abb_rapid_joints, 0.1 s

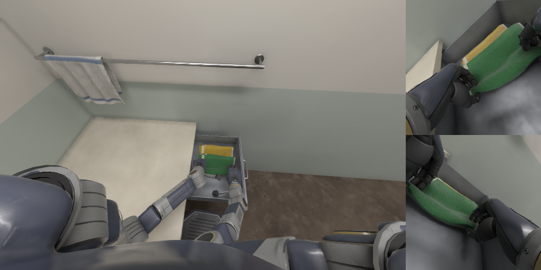R joints -95 37 145 68 89 -36 -143, 421 -103 717, 46 3 -88, 88 6 47, 23, tips 15 27 124, 21 65 125, 4 65 125, -13 65 121, -28 67 109. L joints -56 -4 20 74 -35 -44 59, 415 60 717, 5 0 -100, -100 -6 -5, 24, tips 14 -27 124, 21 -66 125, 4 -65 125, -13 -65 122, -28 -67 110. Torso joints 674. Base. Head 9 54. Camera 104 11 1526, 58 9 -81, 15 -99 0
T_ROB_R: MoveAbsJ [-95.1,37.3,145.2,67.5,88.7,-35.8,-142.5], vmax, fine, tool0;
T_ROB_R: g_MoveTo 22.7;
T_ROB_R: Set_thumb [14.8,27.2,124.4];
T_ROB_R: Set_index [20.9,65.0,125.3];
T_ROB_R: Set_middle [3.8,64.9,125.2];
T_ROB_R: Set_ring [-12.8,65.2,121.3];
T_ROB_R: Set_little [-27.8,66.5,109.4];
T_ROB_L: MoveAbsJ [-55.8,-3.6,19.6,74.4,-34.7,-43.8,59.5], vmax, fine, tool0;
T_ROB_L: g_MoveTo 23.7;
T_ROB_L: Set_thumb [14.0,-26.8,124.4];
T_ROB_L: Set_index [20.9,-65.8,125.2];
T_ROB_L: Set_middle [4.0,-65.3,124.9];
T_ROB_L: Set_ring [-12.6,-65.2,121.8];
T_ROB_L: Set_little [-27.6,-67.4,109.6];
Set_torso [674.3];
Set_base [0.0,0.0,0.0];
Set_head [8.6,54.3];

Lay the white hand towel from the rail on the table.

T_ROB_R: MoveAbsJ [-96.0,37.7,145.8,68.7,88.1,-35.8,-141.6], vmax, fine, tool0;
T_ROB_R: g_MoveTo 26.8;
T_ROB_R: Set_thumb [14.6,26.5,124.5];
T_ROB_R: Set_index [20.9,67.9,125.3];
T_ROB_R: Set_middle [3.8,67.0,125.2];
T_ROB_R: Set_ring [-12.8,67.4,121.2];
T_ROB_R: Set_little [-27.8,70.5,109.4];
T_ROB_L: MoveAbsJ [-55.9,-4.0,19.4,75.5,-34.2,-44.5,59.1], vmax, fine, tool0;
T_ROB_L: g_MoveTo 27.6;
T_ROB_L: Set_thumb [14.8,-26.3,124.4];
T_ROB_L: Set_index [21.0,-67.2,125.1];
T_ROB_L: Set_middle [4.0,-68.6,125.0];
T_ROB_L: Set_ring [-12.6,-68.6,121.8];
T_ROB_L: Set_little [-27.5,-70.7,109.5];
Set_base [-0.1,0.0,0.0];
